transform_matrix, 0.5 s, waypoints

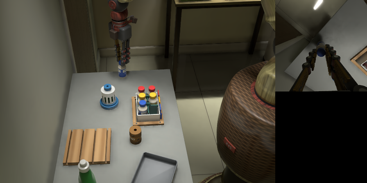R 371 -566 101, 0 0 -100, -37 93 0, 25. Base. Camera 797 497 914, -32 -68 -66, -90 44 -2
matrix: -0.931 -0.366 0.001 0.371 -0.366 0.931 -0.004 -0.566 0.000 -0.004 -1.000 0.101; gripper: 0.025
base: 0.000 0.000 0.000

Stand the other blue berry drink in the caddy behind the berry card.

matrix: -0.931 -0.366 0.002 0.371 -0.366 0.931 -0.005 -0.561 0.000 -0.005 -1.000 0.145; gripper: 0.020
